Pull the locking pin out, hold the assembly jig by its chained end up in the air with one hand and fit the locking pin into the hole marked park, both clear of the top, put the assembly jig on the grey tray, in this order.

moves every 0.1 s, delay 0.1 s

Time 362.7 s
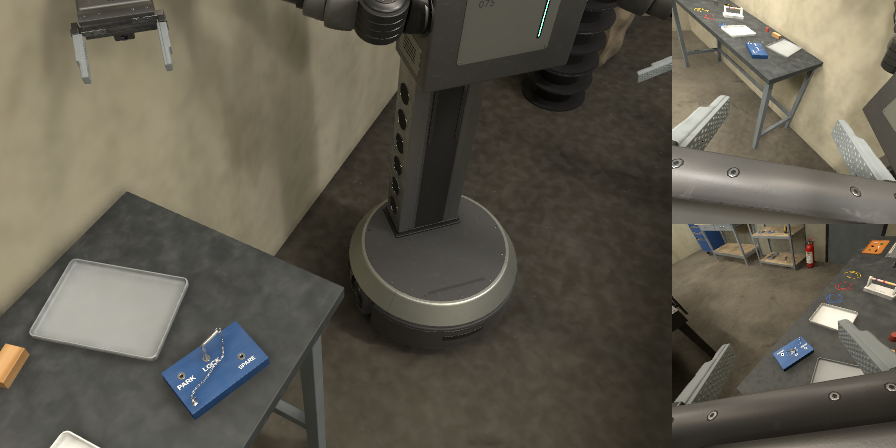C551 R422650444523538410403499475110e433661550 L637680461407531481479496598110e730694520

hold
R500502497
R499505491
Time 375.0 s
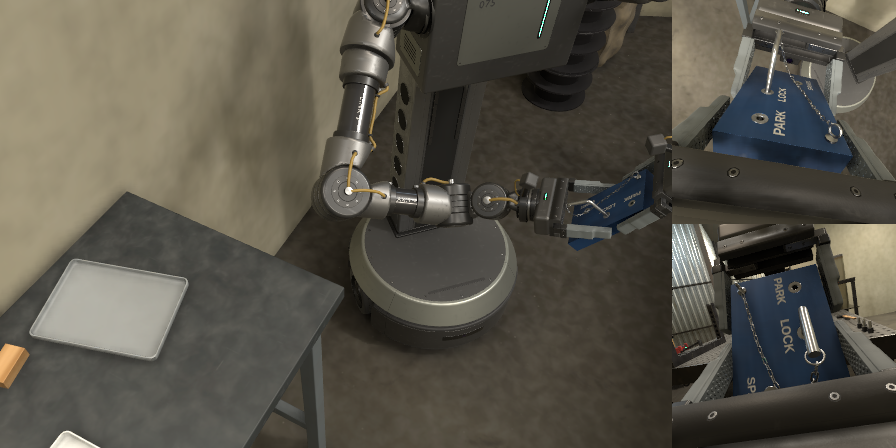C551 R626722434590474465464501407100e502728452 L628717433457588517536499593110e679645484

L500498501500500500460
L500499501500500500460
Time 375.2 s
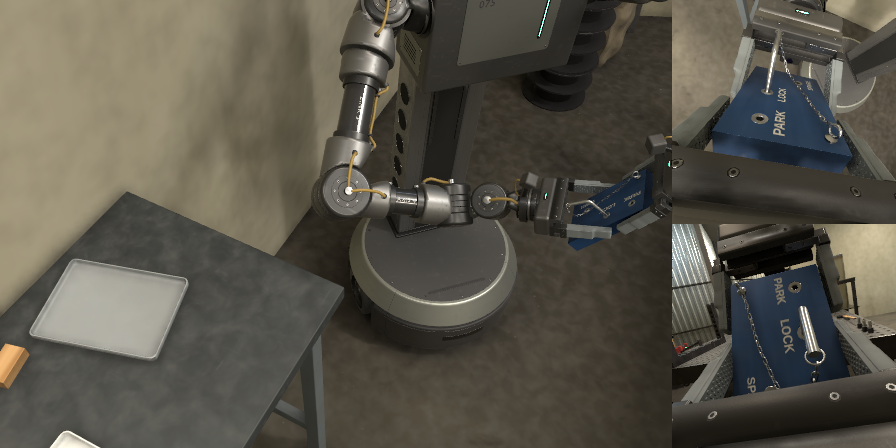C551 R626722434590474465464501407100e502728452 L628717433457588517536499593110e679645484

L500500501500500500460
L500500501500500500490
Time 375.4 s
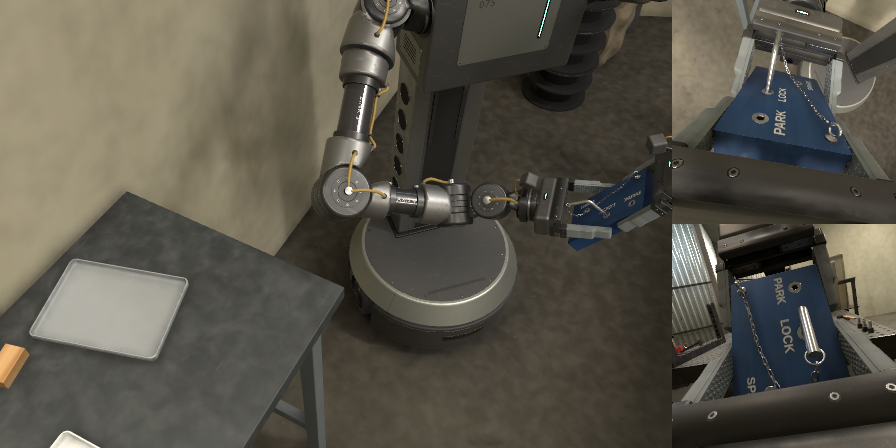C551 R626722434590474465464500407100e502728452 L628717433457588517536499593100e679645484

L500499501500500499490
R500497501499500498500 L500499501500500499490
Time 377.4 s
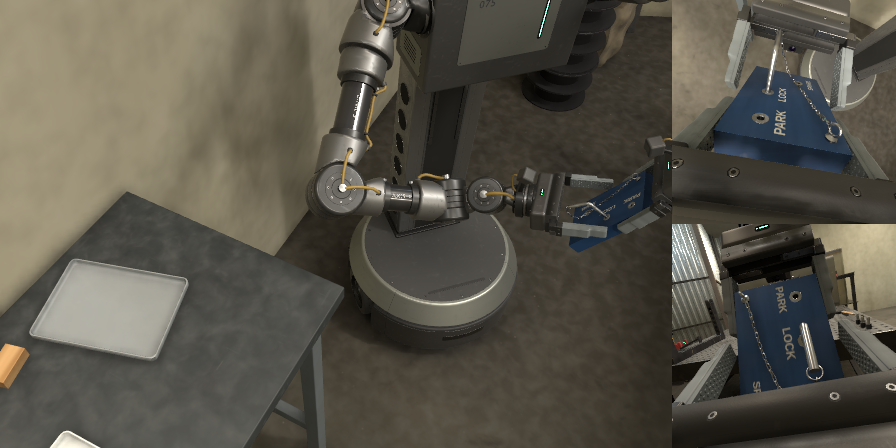C551 R623720435591479465464501407110e499726452 L629718433458589517536499593100e679645484

R482485496506499516500
R488487490505500515460
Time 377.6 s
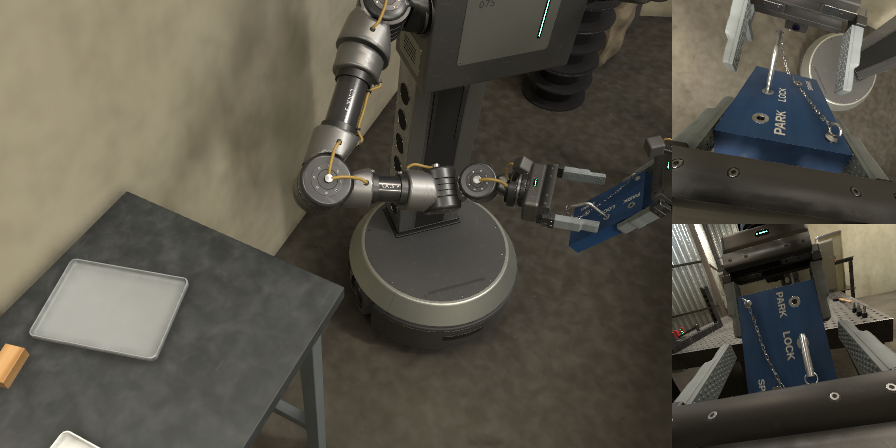C551 R618717435593490465464501407110e493719450 L628718433458589517536499593100e679645484

R493490490504500511460
R495495494502500507460
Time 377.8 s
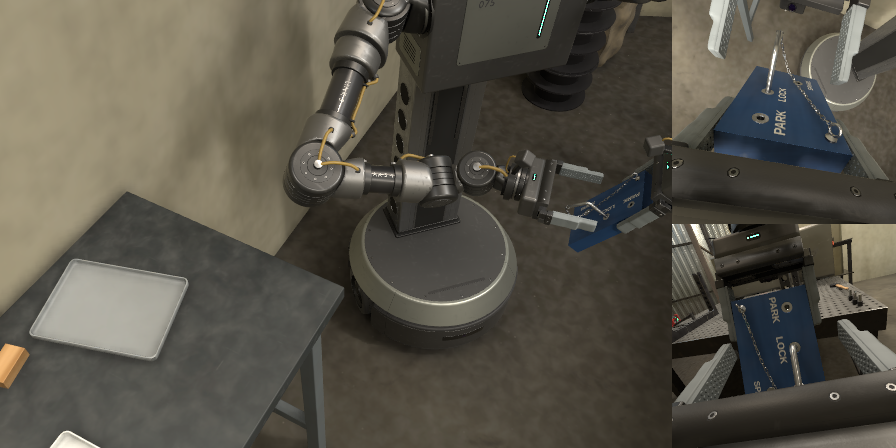C551 R616715433593500464464501407102e489710448 L628718433458589517536499593100e679645484

R498498498501500503460
R499499500500500501464
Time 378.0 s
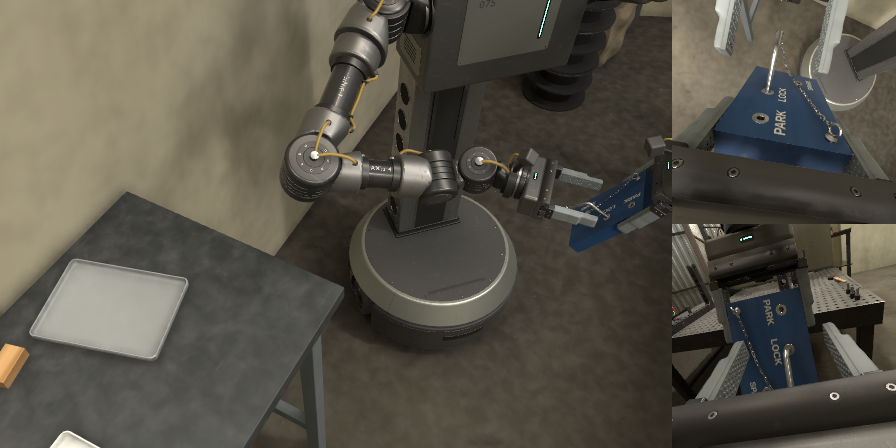C551 R616714432593504464464501407073e488704447 L629718433458589517536499593100e679645484

hold
hold
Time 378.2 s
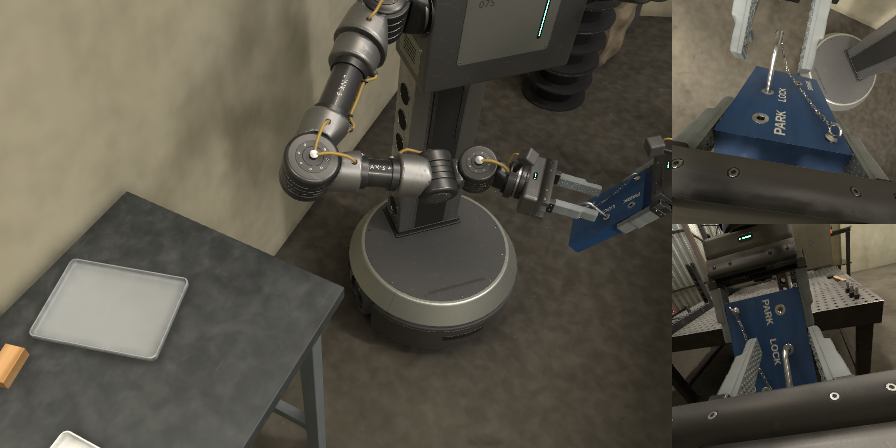C551 R616714432593504464464501407045e488704447 L628718433458589517536499593100e679645484

hold
hold
R500502502500500499480
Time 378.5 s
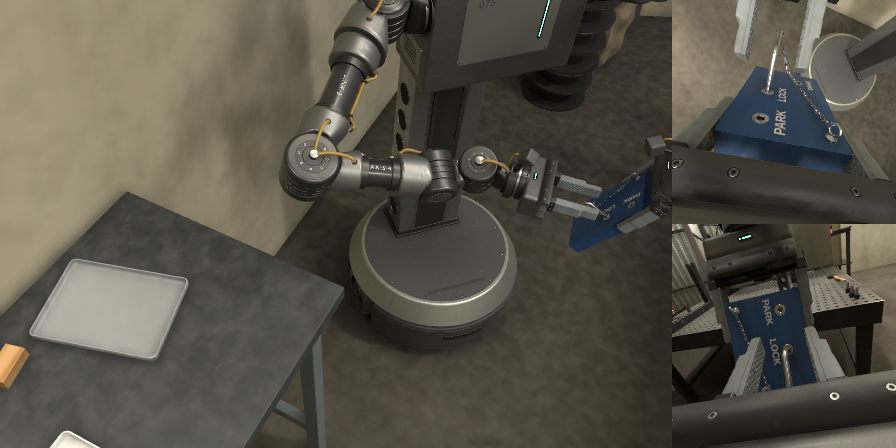C551 R616714432593504464464501407044e488704447 L629718433458589517536499593100e679645484

R500504502500500499460
R501504502500500499470
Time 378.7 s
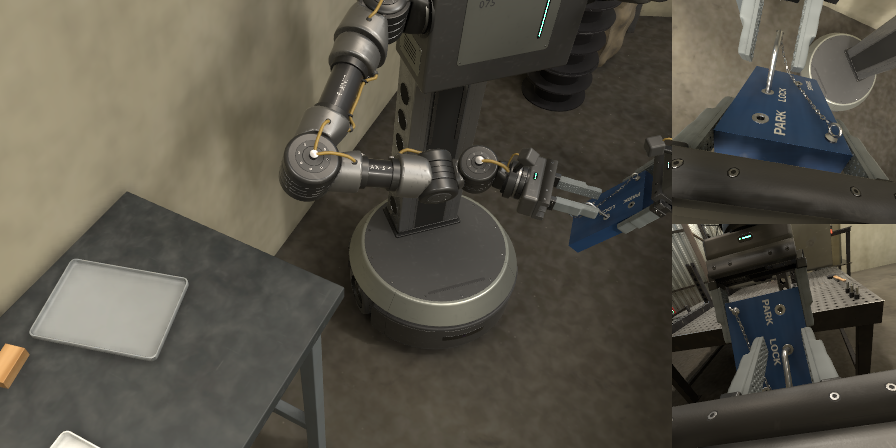C551 R616714432593504464464501407030e488704447 L628718433458589517536499593100e679645484

hold
hold
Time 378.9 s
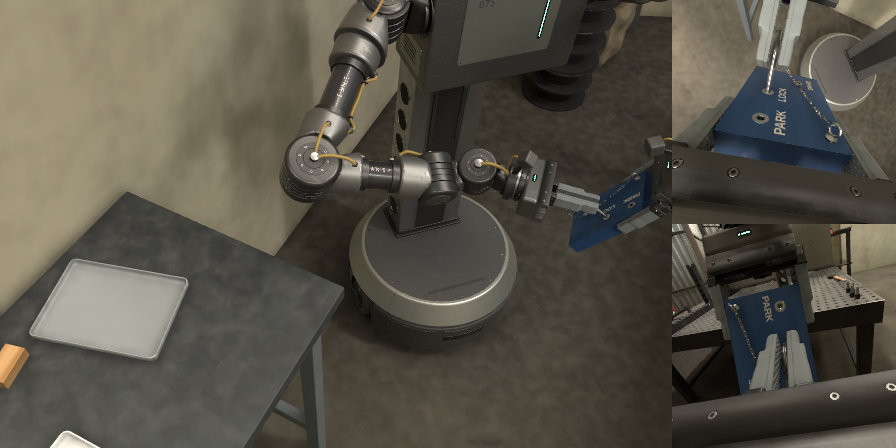C551 R616716432593504464464501407006e488705447 L629718433458589517536499593100e679645484

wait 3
R498498502
R495497503
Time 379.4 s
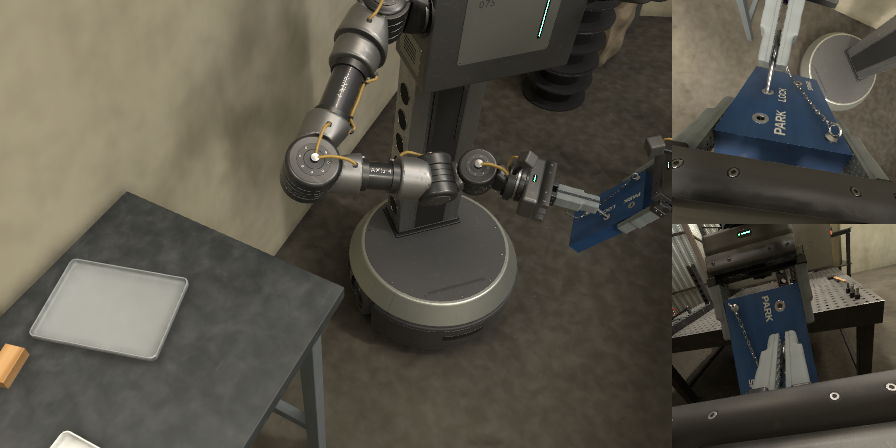C551 R616716432593503464464501407005e488706447 L629718433458589517536499593100e679645484

R492494504
R489492505 L501496501
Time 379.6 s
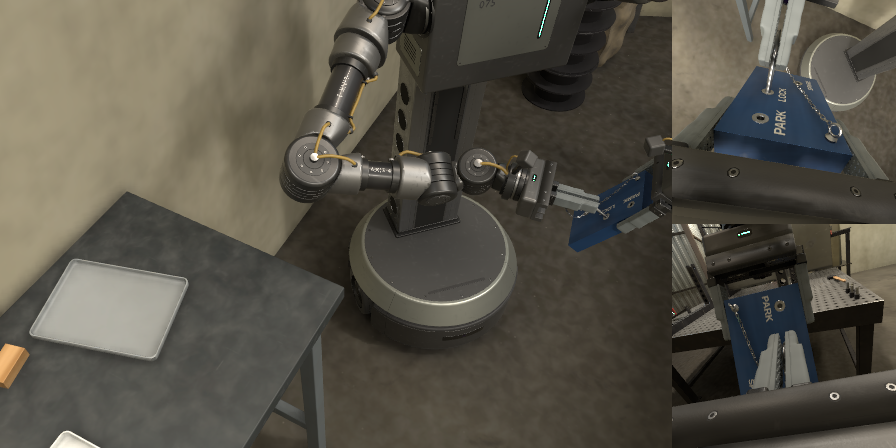C551 R615715432593504464464501407005e488705447 L628718433458589518536499593100e679645484

R485488507e485488503
R482484507
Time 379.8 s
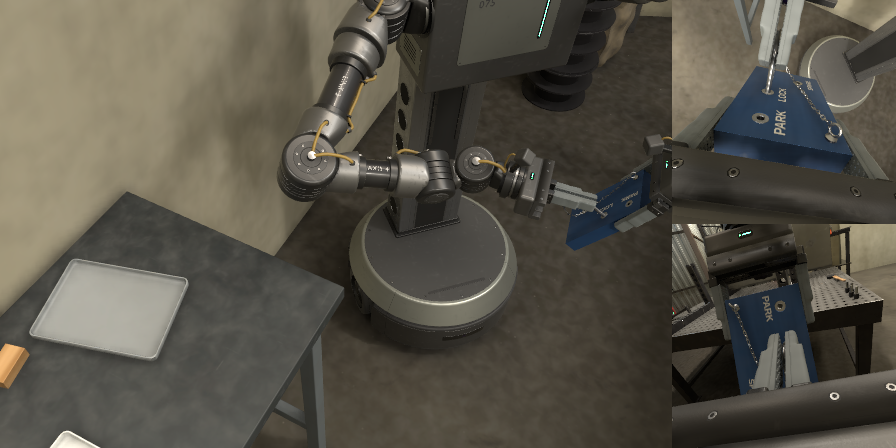C551 R614715433593504464464501407005e486705448 L627717433457588518537499593100e679646484

R489478505
R502475500
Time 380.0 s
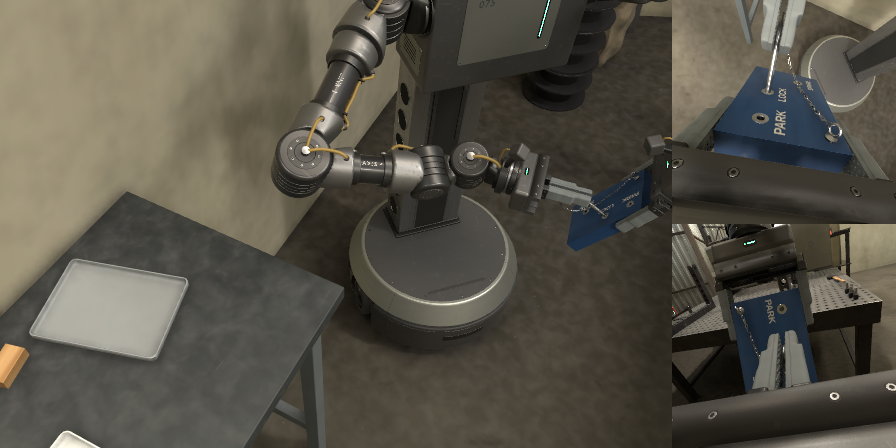C551 R611712434593504464464501407005e483702448 L628718433457589517536499593100e679645484

R511473496
R515475495
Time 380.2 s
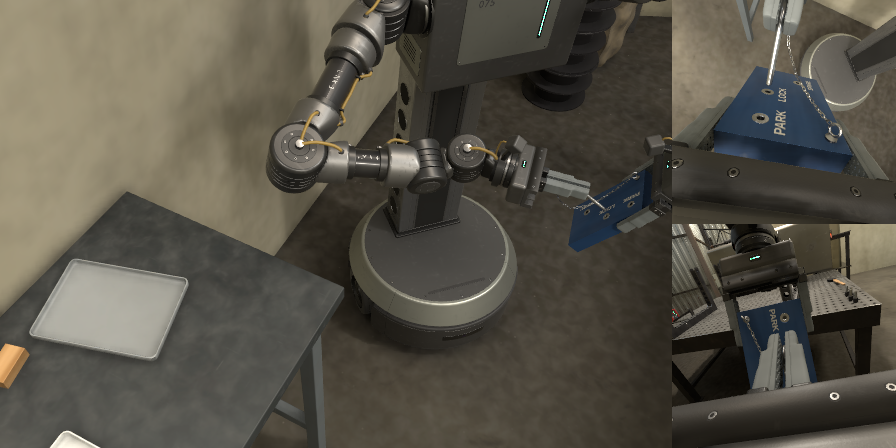C551 R610708434593503464464501407005e483699448 L628717433458589517536499593100e679645484

R515483496
R512491497
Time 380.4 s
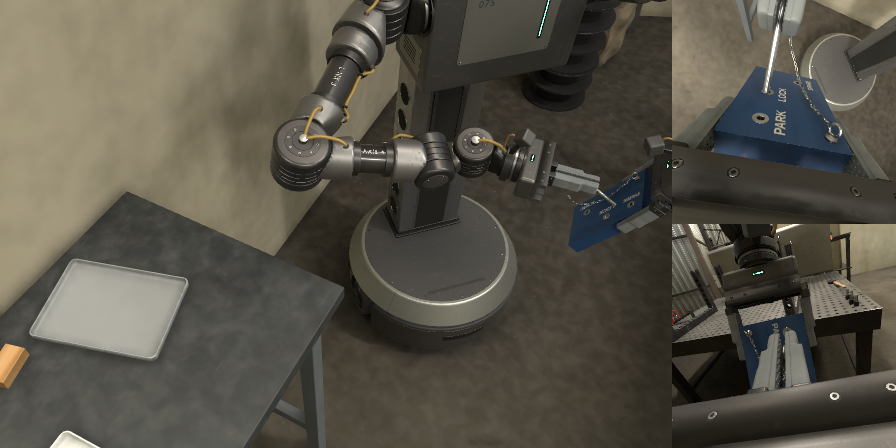C551 R613703433593503464464501407005e485695446 L628718433458589517536499593100e679645484

R507497499
hold
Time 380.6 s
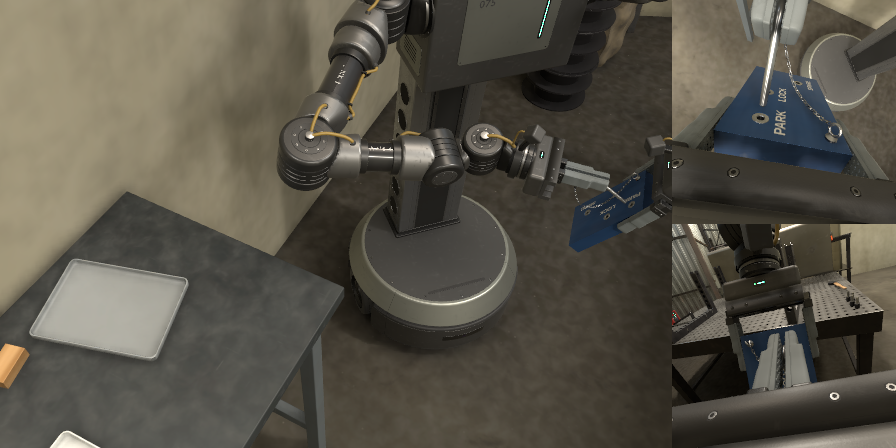C551 R616701432593503464464501407005e487694445 L629718433458589517536499593100e679645484

hold
hold
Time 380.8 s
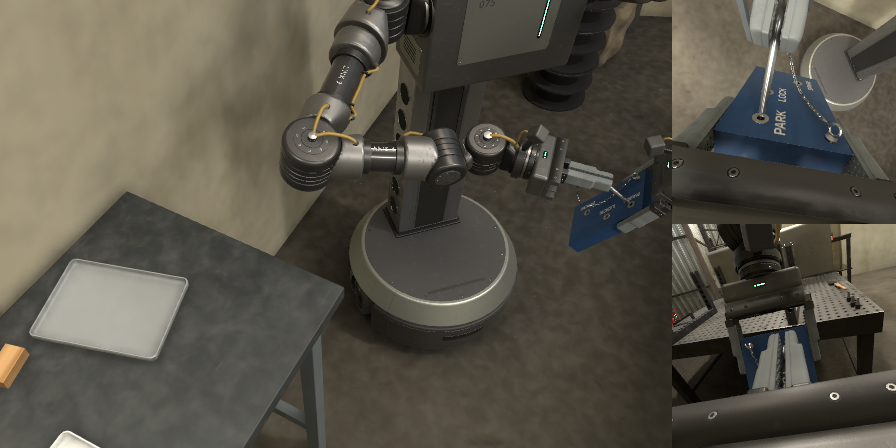C551 R617701432593503464464501407005e488693444 L628718433458589517536499593100e679645484

hold
hold
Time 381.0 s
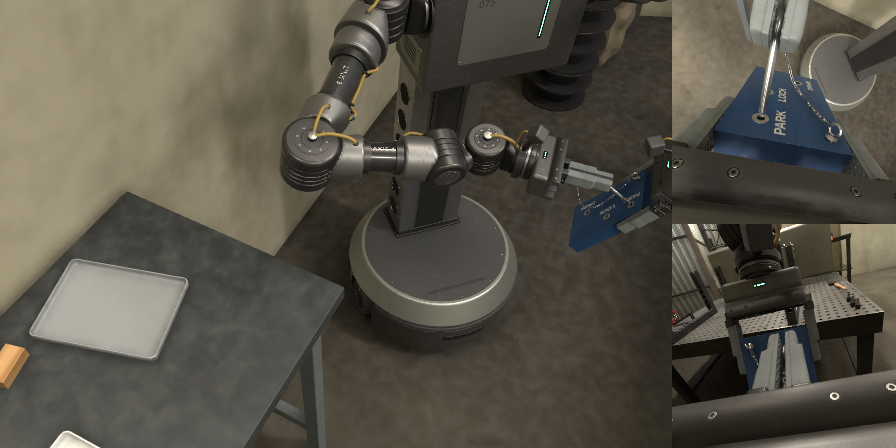C551 R617701432593503464464501407005e488693444 L628718433458589517536499593100e679645484

hold
R501501500
R503502499
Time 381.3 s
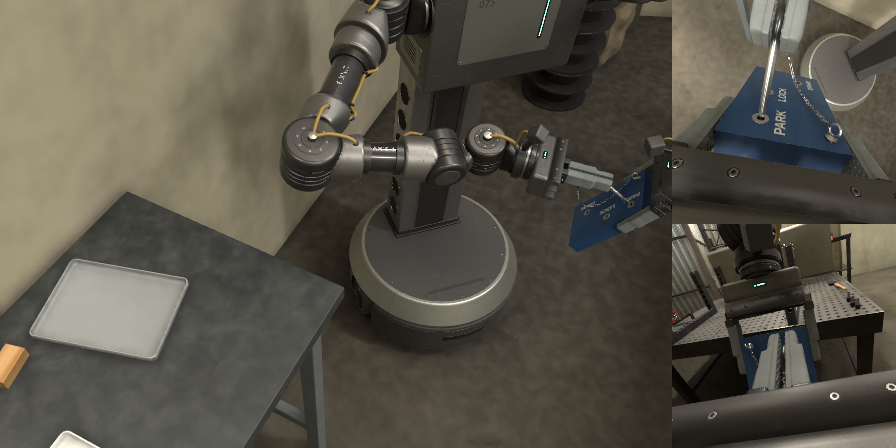C551 R617701432593503464464501407005e488693444 L628718433458589517536499593100e679645484

R504503499
R505503499
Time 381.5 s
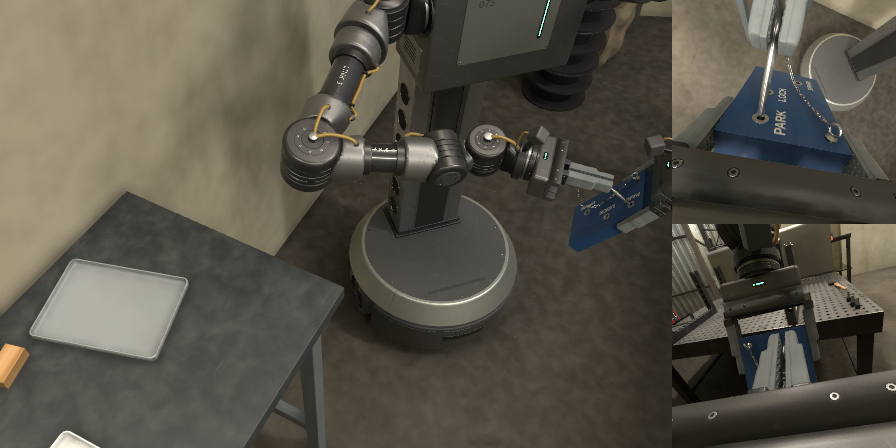C551 R617701431593503464464501407005e489694444 L628718433458589517536499593100e679645484

R506504499
R508506498
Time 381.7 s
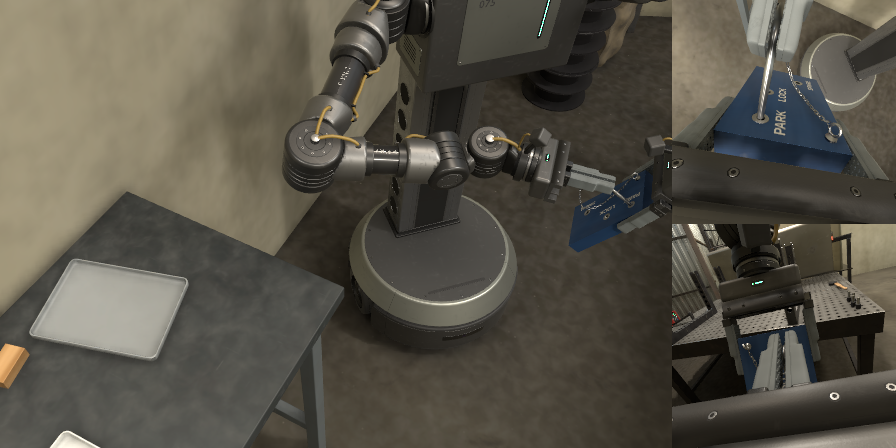C551 R618702431593503464464501407005e490695444 L629718433458589517536499593100e679645484

R510506498
R511507497e513501496
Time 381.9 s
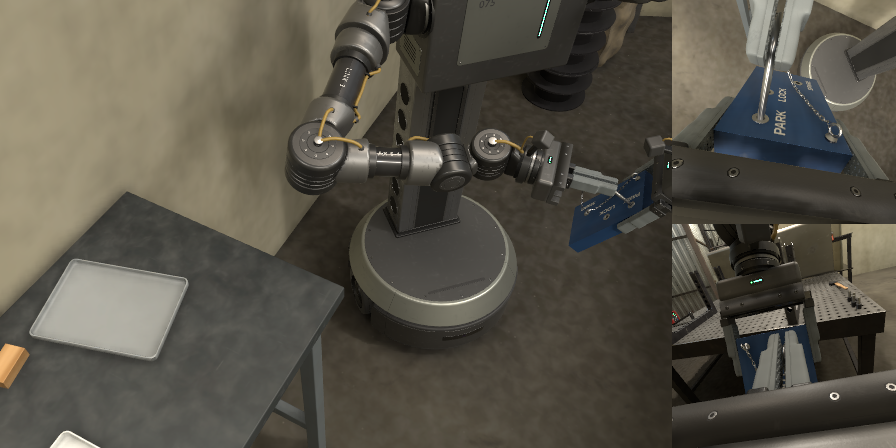C551 R619703430593503464464501407005e491695444 L629718433458589517536499593100e679645484

R511507497e513501496
R510507497
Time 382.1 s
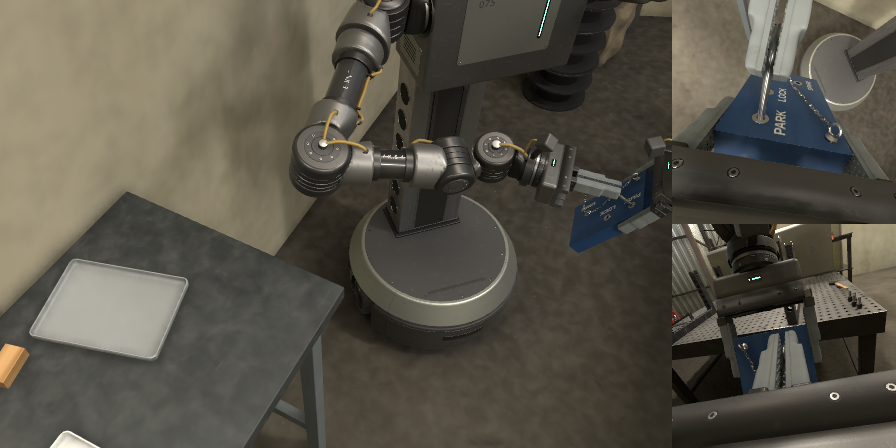C551 R621704430593503464464501407005e493696443 L629718433458589517535498594100e679645484

R509507498
R508506498
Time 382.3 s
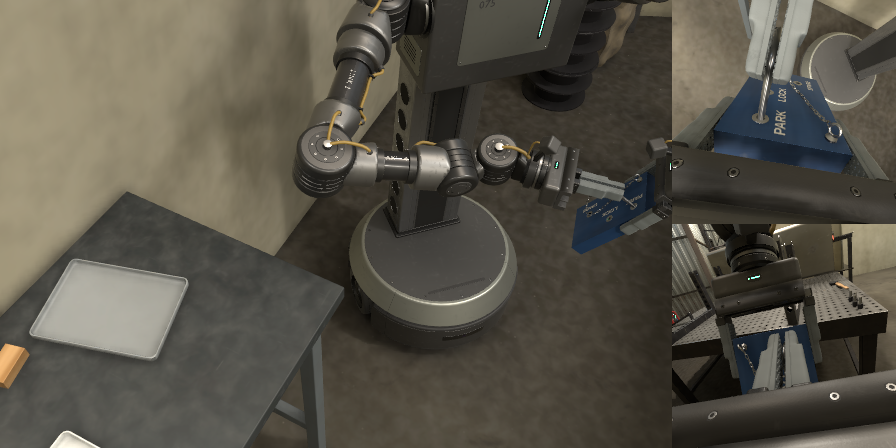C551 R623705429593503465464501407005e494696442 L630718433458589517534498594100e679646484

hold
R504503499
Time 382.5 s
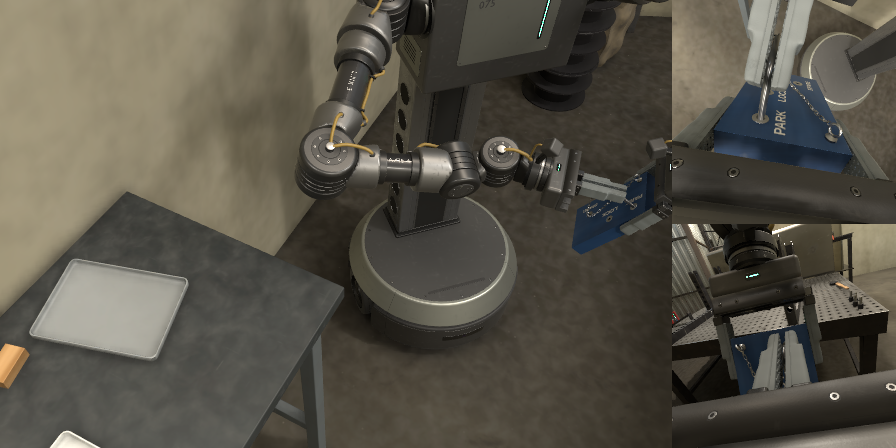C551 R623705429593502464464501407005e495697442 L630718433458589517534498594100e679646484

R503502500
R501501501
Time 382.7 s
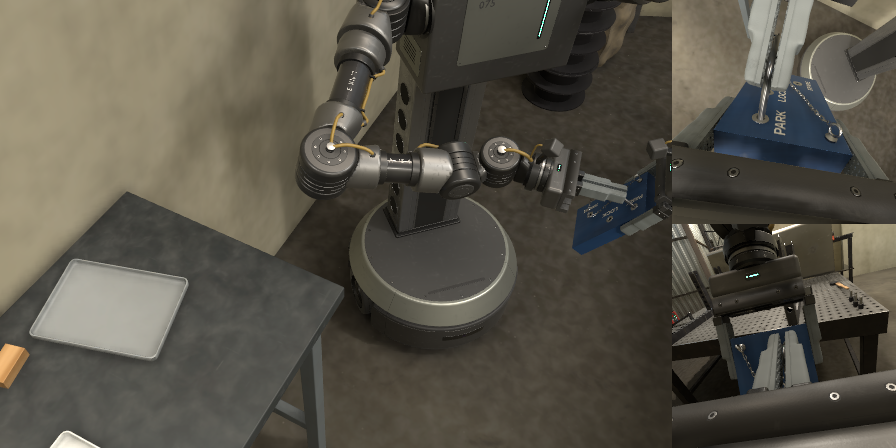C551 R623705429593502465465502407005e495697442 L630719433458589517534498594100e679646484

R498499502 L494493502499502502500
R495497502 L495493502
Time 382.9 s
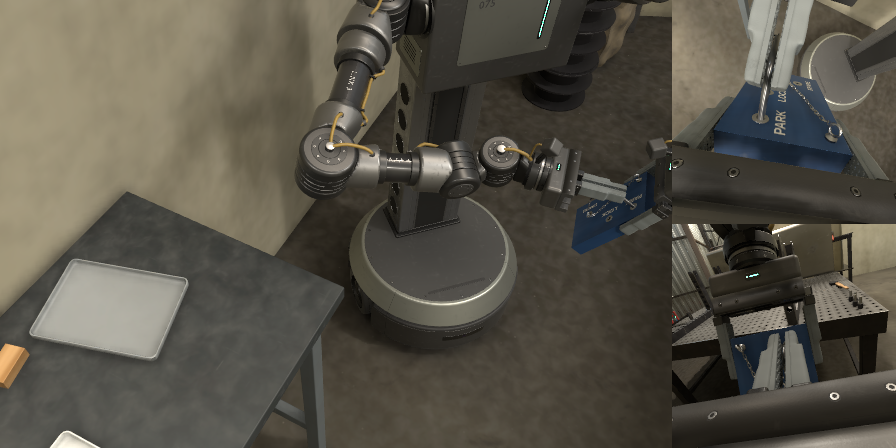C551 R623705429593503464464501407005e495697442 L629718433458589517535498594100e679646484

R495496503
R496496503
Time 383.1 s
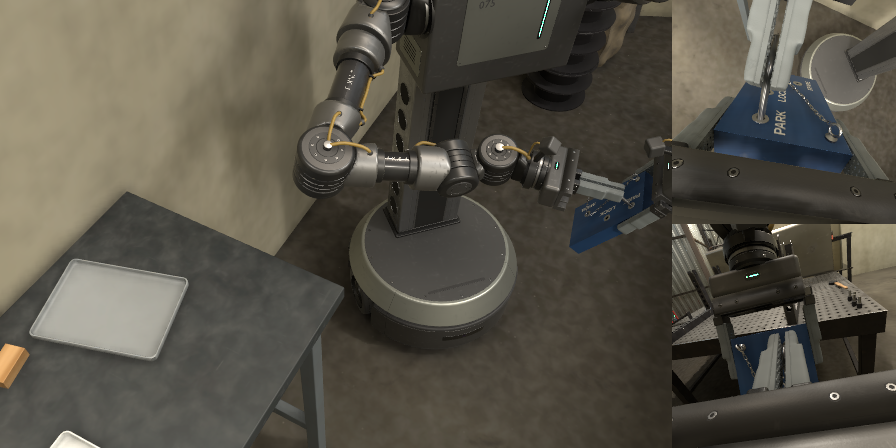C551 R622705429593503464464501407005e494696443 L628718433458589517536499593100e679646484

R497497502
R498498502
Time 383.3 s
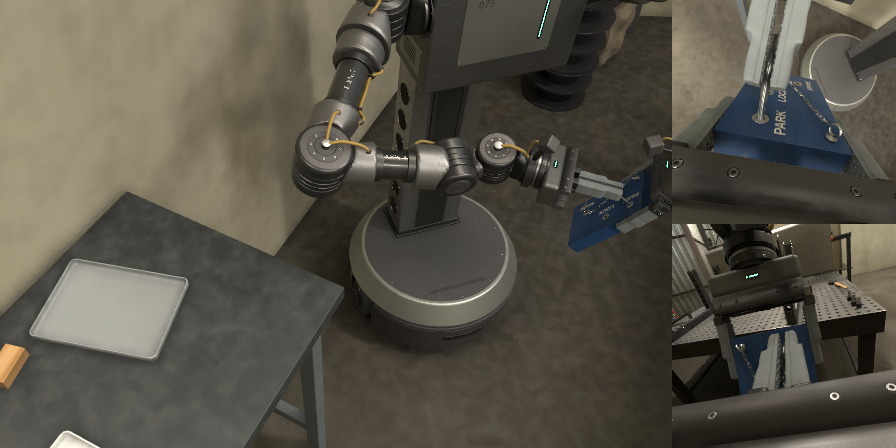C551 R622704429593503464464501407005e494696443 L628718433458589517536499593100e679645484

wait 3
R500499501
R501500501500500500540
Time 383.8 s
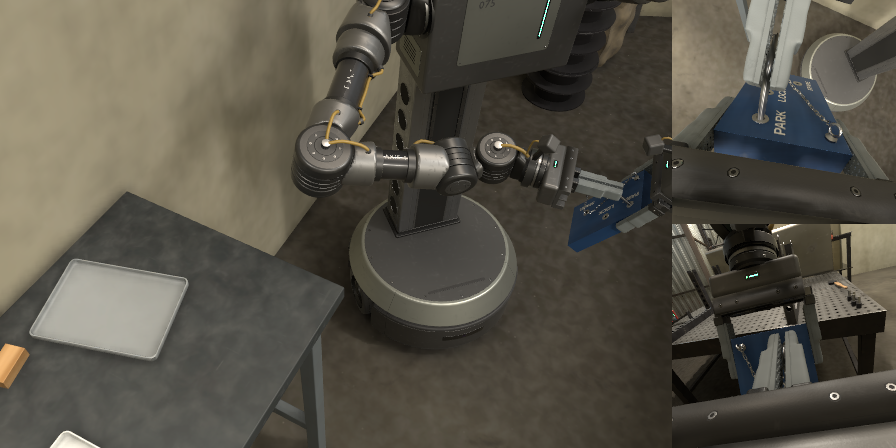C551 R622704429593503464464501407005e493696443 L628718433458589517536499593100e679645484

R501501501500500500540
R500500501500500500540
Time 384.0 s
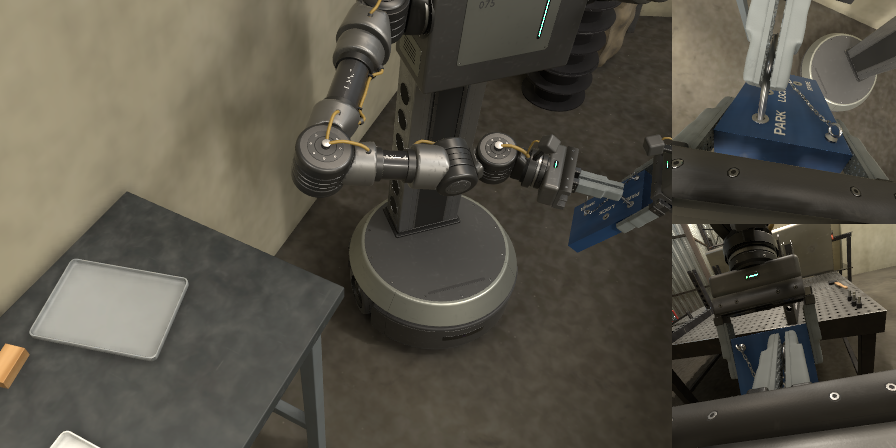C551 R622704429593503464464501407009e494696443 L628718433458589517536499593100e679645484

R500499501500500500540
R499499501500500500540
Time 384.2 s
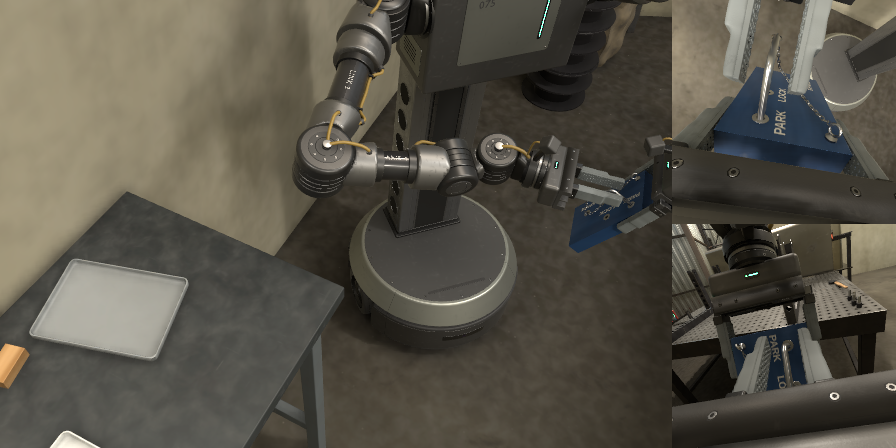C551 R622705429593503464464501407038e494696443 L628718433458589517536499593100e679645484

R500499501500500500540
R500499501500500500540
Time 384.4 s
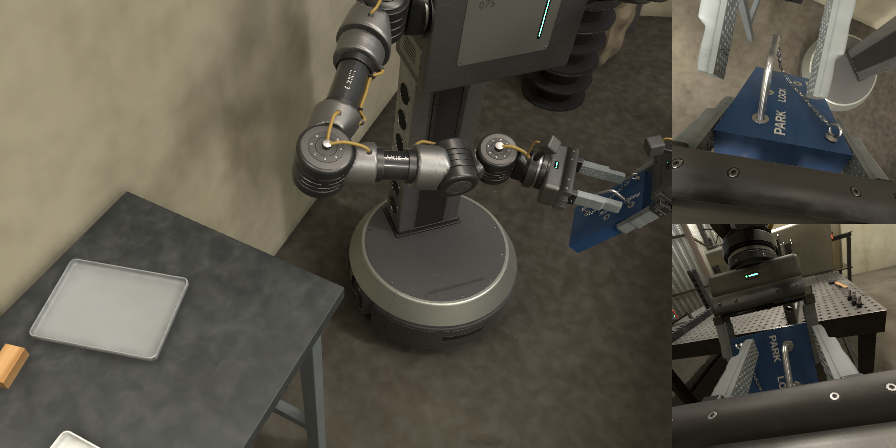C551 R622705429593503464464501407067e494696443 L628718433458589517536499593100e679645484

R500499501500500500529
hold
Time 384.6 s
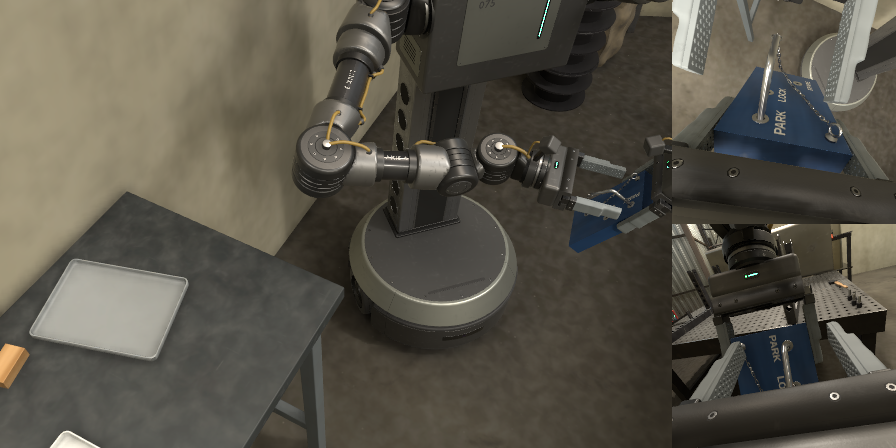C551 R622705429593503464464501407095e494696443 L628718433458589517536499593100e679645484

hold
R499500502
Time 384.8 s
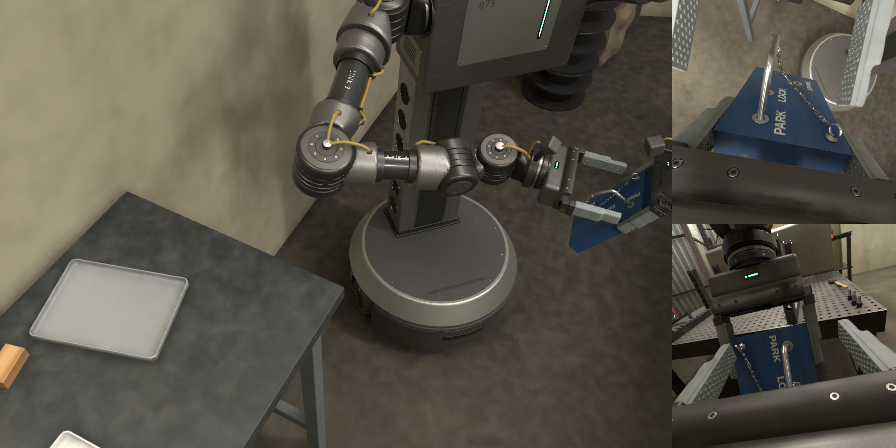C551 R622705429593504464464501407110e494696443 L628718433458589517536499593100e679645484

R497504504
R495510508499500499500
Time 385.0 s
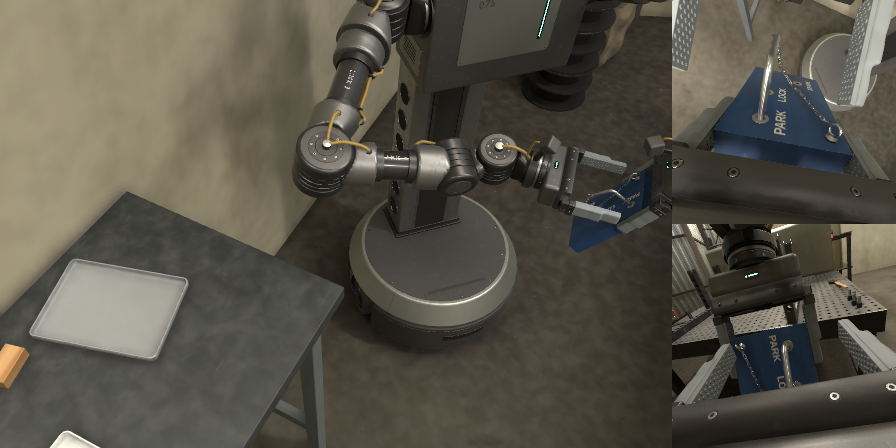C551 R622705429593503464464501407110e494696443 L628718433458589517536499593100e679645484

R492518513499500498500
R490525516499500497500
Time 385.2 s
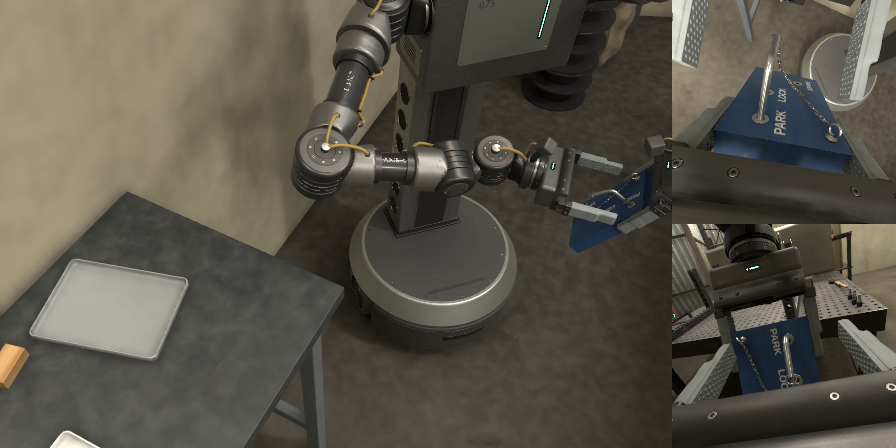C551 R621707431593503464464501407110e493698443 L628718433458589517536499593100e679645484

R492528516499500497500
R496529514498500498500
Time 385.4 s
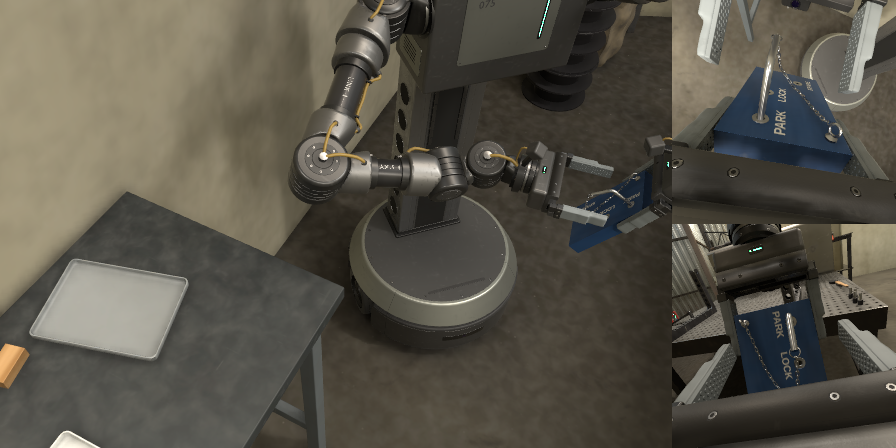C551 R619712434593501464464501407110e492704445 L628718433458589517536499593100e679645484

R508524507e511524505
R518519499499500499500e520516500
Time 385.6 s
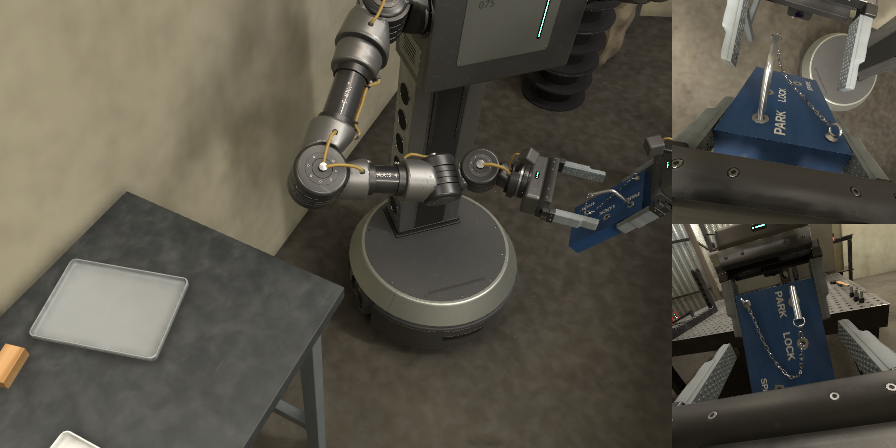C551 R619718436593500464464501407110e491711447 L628718433458589517536499593100e679645484

R521513495500500499500e522509497
R517509495
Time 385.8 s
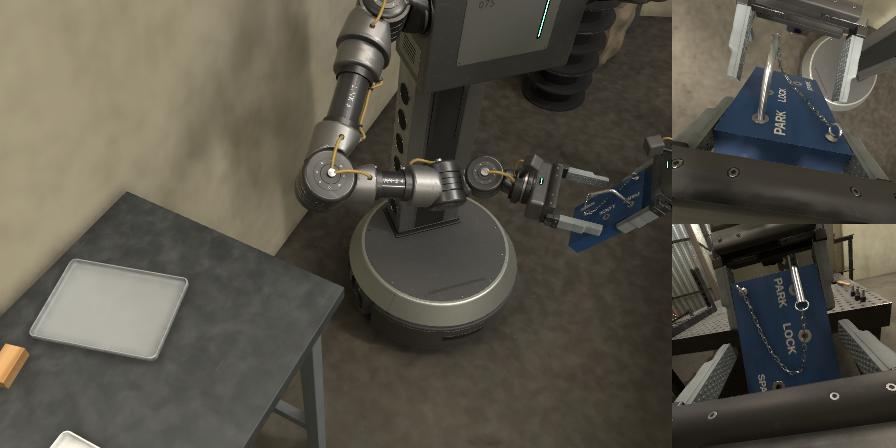C551 R623721435593499464464500407110e495714447 L628718433458589517536499593100e679645484

R509504497
hold
